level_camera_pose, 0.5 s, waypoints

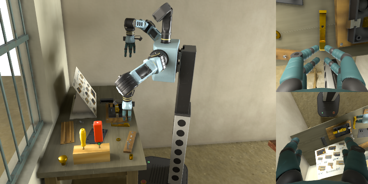R -50 407 1647, 0 100 0, -22 0 -98, 112, tips 19 -66 131, 19 66 131, -19 66 131, -19 -66 131. L -55 764 1299, 0 100 1, 3 -1 100, 11, tips 19 14 131, 19 -14 131, -19 -14 131, -19 14 131. Base. Camera 830, 1 40 92, 100 -2 0
R488602662500600500478500402112t500500500i500500500m500500500r500500500 L486691575500600501503499600011t500500500i500500500m500500500r500500500 B500500500

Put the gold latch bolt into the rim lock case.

L486699575500600500503500600012
